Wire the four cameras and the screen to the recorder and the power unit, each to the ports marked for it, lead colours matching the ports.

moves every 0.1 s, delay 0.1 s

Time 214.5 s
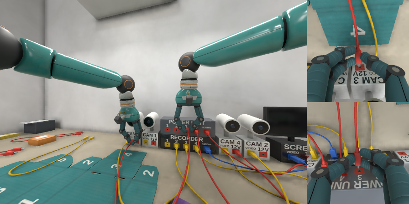C501 R535526345503599513402500522006t500488645i512511646m488511646e586462284 L480540358507598519406500533006t500513645i512489646m488490647e422472297 E507500

L501506503t500487494m500511495
R500501500
L500500500
hold
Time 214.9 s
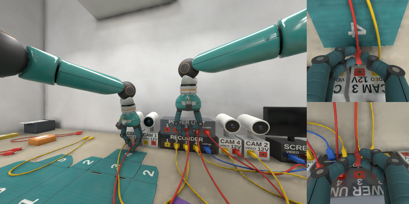C501 R536529346503599513402500522006t500488645i512511646m488511646e585464284 L480544360507598520406500533006t500513645i512489646m488490647e423474297 E507500

R500500501
R500500503 L501499502
R500500504 L501499504
R501500505500501499500 L502500505
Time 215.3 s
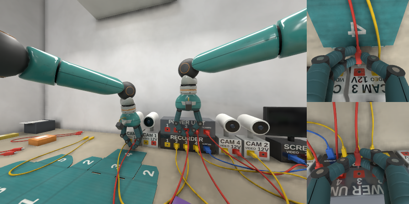C501 R536529347503599513402500522006t500488645i512511646m488511646e584465285 L480544361507598520405500533006t500513645i512489646m488490647e424475298 E507500

R501500506 L502500505
R501499506 L501500505
R501499505 L501499506
R501500505500501500500 L502500505
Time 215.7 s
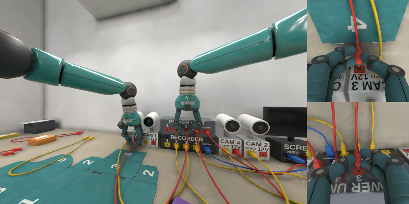C501 R536529350504599513403501523006t500488645i512511646m488511646e583465285 L481544363507598520405500533006t500513645i512489646m488490647e426475298 E507500

R501500505 L502500505
R501500506 L501500505
R501500506 L501500506
R502500506 L502500507t500485493i500513494m500512495
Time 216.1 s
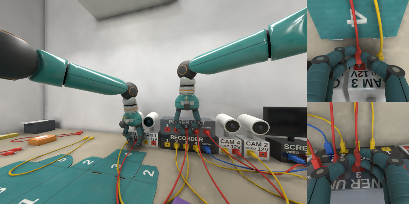C501 R536529352504599513403501524006t500488645i512511646m488511646e580466286 L482544365507598519405500533007t500513645i512489646m488490647e429476299 E507500

R502500507 L502500508t500482492i500515493m500514494
Lt500480490i500516492m500516493
R500501501500500500500 L500501501500500500500
R501501501
